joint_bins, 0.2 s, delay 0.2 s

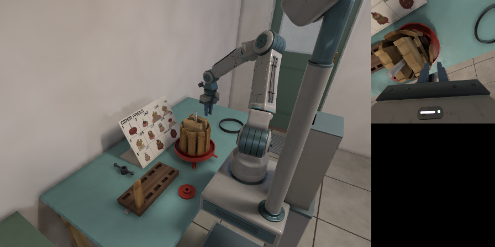R joints 82 32 53 115 -34 49 9, 399 -293 268, 1 -1 -100, -34 -94 0, 20. Torso joints 597. Base. Camera -82 738 894, 45 -72 -53, -85 -53 1

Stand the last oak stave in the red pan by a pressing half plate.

123 107 134 149 144 117 149 84 128 128 128 128
